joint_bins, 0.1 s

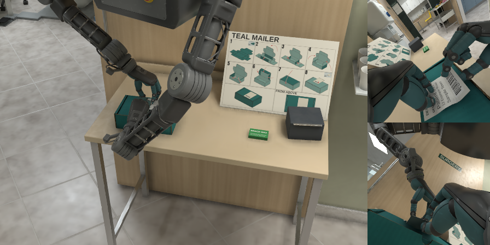R joints -37 3 -63 50 25 94 -36, -9 56 899, 84 33 -42, 43 7 90, 11, tips 15 28 125, 15 64 126, 6 43 74, -10 40 66. L joints 1 59 -93 125 145 30 -131, 57 80 883, 3 -10 -99, -37 92 -10, 10, tips 15 -35 124, 21 -59 125, 4 -59 125, -13 -60 121. Torso joints 557. Base. Camera -1040 -827 1807, 67 46 -59, 56 -83 -1

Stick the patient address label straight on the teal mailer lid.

127 128 128 126 128 130 128 27 128 128 128 128 129 128 128 128 128 128 128 128 128 128 128 128 128 128 128 33 128 129 129 128 128 128 128 128 128 128 128 128 128 128 128 128
